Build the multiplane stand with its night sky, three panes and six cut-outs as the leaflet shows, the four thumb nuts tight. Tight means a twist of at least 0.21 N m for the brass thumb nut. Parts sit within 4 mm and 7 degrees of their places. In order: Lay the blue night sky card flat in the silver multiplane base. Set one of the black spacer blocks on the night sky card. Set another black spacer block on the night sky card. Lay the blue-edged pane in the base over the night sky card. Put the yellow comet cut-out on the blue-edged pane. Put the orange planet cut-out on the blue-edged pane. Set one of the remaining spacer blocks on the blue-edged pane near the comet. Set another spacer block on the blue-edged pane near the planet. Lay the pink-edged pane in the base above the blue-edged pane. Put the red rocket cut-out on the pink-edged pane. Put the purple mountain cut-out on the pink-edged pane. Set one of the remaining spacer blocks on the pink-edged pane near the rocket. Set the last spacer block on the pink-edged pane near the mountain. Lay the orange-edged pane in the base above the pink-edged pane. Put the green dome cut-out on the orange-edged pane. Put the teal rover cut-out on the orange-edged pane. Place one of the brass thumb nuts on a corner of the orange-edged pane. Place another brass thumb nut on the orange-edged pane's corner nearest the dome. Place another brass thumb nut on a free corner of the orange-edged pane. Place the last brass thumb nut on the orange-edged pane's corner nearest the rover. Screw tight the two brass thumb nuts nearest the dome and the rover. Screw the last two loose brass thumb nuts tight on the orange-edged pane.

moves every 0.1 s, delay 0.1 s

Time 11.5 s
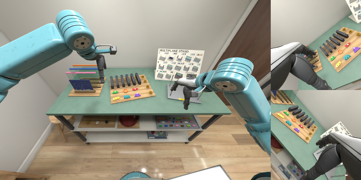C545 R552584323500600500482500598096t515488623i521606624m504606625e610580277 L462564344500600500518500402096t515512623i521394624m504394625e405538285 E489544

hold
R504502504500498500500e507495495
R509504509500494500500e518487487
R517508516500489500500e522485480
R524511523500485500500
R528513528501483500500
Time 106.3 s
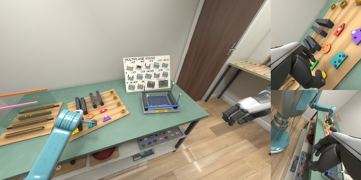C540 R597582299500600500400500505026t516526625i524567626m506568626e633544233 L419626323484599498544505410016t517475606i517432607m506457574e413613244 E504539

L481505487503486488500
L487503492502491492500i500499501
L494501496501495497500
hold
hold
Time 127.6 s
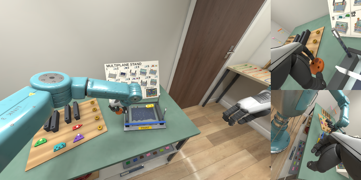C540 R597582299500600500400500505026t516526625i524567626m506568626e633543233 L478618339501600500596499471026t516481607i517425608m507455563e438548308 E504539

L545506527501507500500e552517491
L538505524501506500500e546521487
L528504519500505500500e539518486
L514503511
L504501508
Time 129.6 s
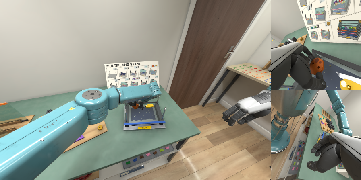C540 R597582299500600500400500505026t516526625i524567626m506568626e633544233 L500624353501600502591500459026t516481607i517426608m507455563e465559301 E504539

L500505500
L500505500
L500504500
hold
hold
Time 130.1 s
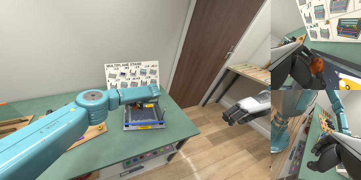C540 R597582299500600500400500505026t516526625i524567626m506568626e633544233 L500626353501600502591500459026t516481607i517425608m507455563e465560301 E504539

hold
Lt500497499i500503499
Lt500501500i500501500
Lt499501500i500499500
Lt499502501i500499500
Lt499502501i500498500
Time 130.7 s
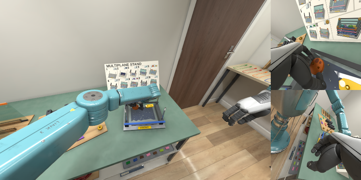C540 R597582299500600500400500505026t516526625i524567626m506568626e633544233 L500626353501600502591500459028t516482607i517424608m507455563e465561301 E504539

Lt500503502i500497500
Lt500503502i499496501
Lt500503502i499496501
Lt500503502
Lt500504502
L500495499
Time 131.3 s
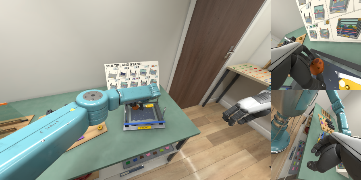C540 R597582299500600500400500505026t516526625i524567626m506568626e633544233 L500625353501600502591500459032t515485609i516420609m507455563e465560301 E504539

L500483499
L496472500500501501500t501500499
L491466500500505500500t501498499
L481472500499511500500t500498499
L467484500498518500500e447486512
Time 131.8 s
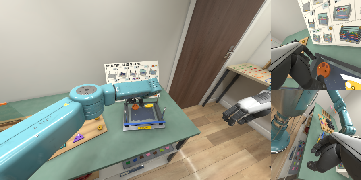C540 R597582299500600500400500505026t516526625i524567626m506568626e633544233 L499615353501600502590500455034t515487609i516420609m507455563e459555304 E504539

L462495499498521500500i499499500e442489508
L463499498498520500500
L467500500498515500500i498498500
L473501501498511500500
L481501501498507500500i497497500m500499502
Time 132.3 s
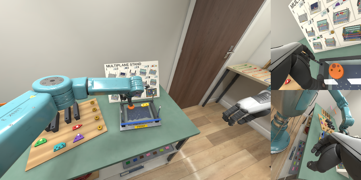C540 R597582299500600500400500505026t516526625i524567626m506568626e633544233 L484611353501600499569499427032t515486609i517421609m507456562e434550307 E504539

hold
hold
hold
Li497498499
L494501502499499500500i499500499m499500500
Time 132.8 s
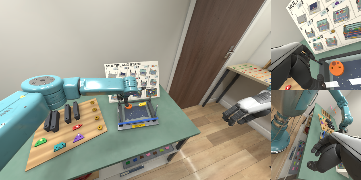C540 R597582299500600500400500505026t516526625i524567626m506568626e633544233 L480611352500600498563498423033t515486609i517420609m507455562e429550307 E504539

Lt501500501i499499502m500500501
Lt501505508i500493510m499503513
Lt503514513i501481514m498491543
Lt499522512i505479512m497463558
Lt497520506i505481505m499438548
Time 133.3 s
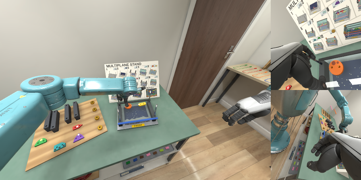C540 R597582299500600500400500505026t516526625i524567626m506568626e633544233 L480611352500600498563498422040t517492617i517412619m506461578e429550307 E504539

L495500504t501513501i502492501m499442523
Lt500505499i501498500m503461503
Li501499500m503477497
Lm504485497
Lm504491497
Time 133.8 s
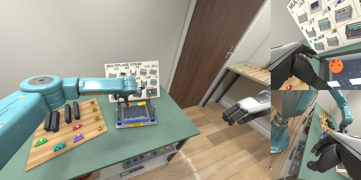C540 R597582299500600500400500505026t516526625i524567626m506568626e633544233 L479611353500600498564498423096t516512623i525395625m505391625e428550307 E504539

Lt500496501i499503501m503500499
L494501500499504500500t500488502i499509502m500508502
L485502499499510500500t500483501i499511501m498509502
L474504499499515500500t500486501i499512500m498507502
L466505499498518500500t500489500i499509499e456494488
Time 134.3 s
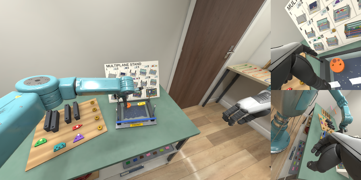C540 R597582299500600500400500505026t516526625i524567626m506568626e633544233 L477611353500600497558497419090t515501625i525403626m507390624e424549306 E504539

L459506498497520500500t500490500i498495500e452494484
L458506497497521499500t500491500m500501500e450496479
L462504498499522499500t500491500e453496476
L464504499498523499500t500491500
L463504499498523500500t500492499i500499499
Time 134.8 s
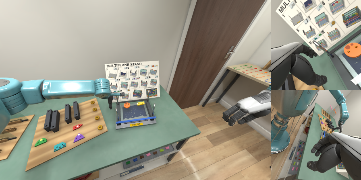C540 R597582299500600500400500505026t516526625i524567626m506568626e634544233 L458614352498600494523494403073t515486625i524402626m506394625e401547298 E504539

L462504499498523500500t500502500i500501500m500502501
L463504499498523500500t500504500i500499500m500501500
L464504499498523500500t499500500i500505500m500506500
L463505499497523500500t500499500i500511500m500511500
L463505499497523500500i500511500m500512500
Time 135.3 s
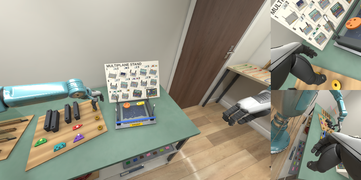C540 R597582299500600500400500505026t516526625i524567626m506568626e633544233 L438616352495599491480490403068t515483625i524403626m506396625e383546284 E504539

L463504499498524501500t500499500i500511500m500512500e488496485
L463504499498524501500i500511500m500512500
L463504499498523500500i500511500m500512500
L463505498498524500500t500499500i500511500m500512500
L464504499498524500500t500498500i500506500m500512500
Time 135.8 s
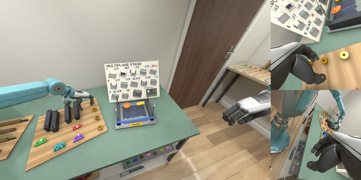C540 R597582299500600500400500505026t516526625i524567626m506568626e633544233 L417618351490599490441486420047t515481624i524421626m506416625e377546276 E504539

L467504499498522500500t500498500i500505500m500507500
L472504499499520501500t500497500m500505500
L476503499499517501500t500499500i500503500m500501500
L484502499499510500500i500501500m500501500
L494501499500504500500t500499500m500501500
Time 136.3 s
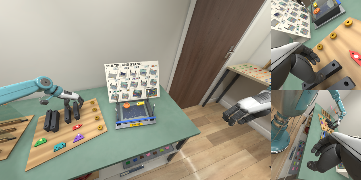C540 R597582299500600500400500505026t516526625i524567626m506568626e633544233 L400620351487599492416484449035t515478625i524430626m506428625e378550277 E504539

Lt500498500m500502500
L500500500
Lt500499500
L500507500
L500517500
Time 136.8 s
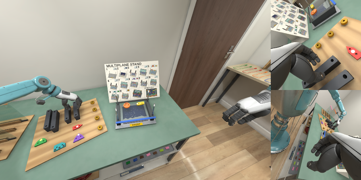C540 R597582299500600500400500505026t516526625i524567626m506568626e633544233 L399621351486599493414485452032t515477625i524430626m506429625e379550278 E504539

L500521500
L500518500
L500511500
hold
hold
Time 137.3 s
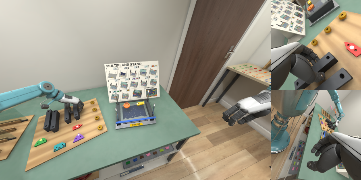C540 R597582299500600500400500505026t516526625i524567626m506568626e633544233 L399629351486599492414484452032t515477625i524430626m506430625e380554279 E504539

Lt500499500i500502500m500501500
Lt500495500i500506500m500505500
Li500506500
Lt500495500i500507500m500505500
L500500500t500495500i500507500m500505500
Lt500500499i500501500m500505500
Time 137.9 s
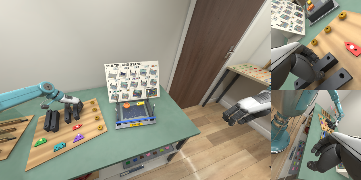C540 R597582299500600500400500505026t516526625i524567626m506568626e633544233 L399629351486599492414484452023t515473625i524436626m506434625e380554279 E504539

Lt500497499i500504499m500501499
Lt501488497i499507498m500503498
Lt502480495i498511497m500506497
Lt502476493i498512496m500509497
Lm500509496
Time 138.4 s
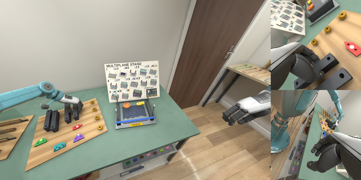C540 R597582299500600500400500505026t516526625i524567626m506568626e633544233 L399629351486599493414484452020t515472624i524438626m506437625e380554279 E504539

Li498513495m499510496
hold
hold
L500493500e499493501
L500486500
